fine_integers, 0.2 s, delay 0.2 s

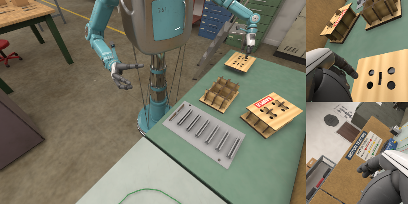R 382 -329 1227, 76 63 16, 65 -76 -4, 96, tips 15 -12 123, 21 106 124, 4 106 125. L 276 573 989, 0 0 -100, -86 52 0, 44, tips 15 -6 124, 16 -87 125, 6 -44 74. Base. Camera 830 -488 1587, -59 31 -74, 48 87 -2
38178,-32889,122696,-16529,-5602,-19075,9600,1501,-1200,12308,2123,10564,12425,403,10633,12533,27564,57261,98866,15414,-27374,81,4430,1477,-610,12435,1554,-8722,12521,624,-4359,7395,0,0,0

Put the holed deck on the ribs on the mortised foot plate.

38162,-32900,122705,-16523,-5601,-19080,9600,1500,-1198,12309,2123,10560,12426,403,10630,12534,27490,57094,95658,15405,-27355,3,4418,1472,-604,12437,1551,-8677,12537,569,-4363,7430,6,-1,0
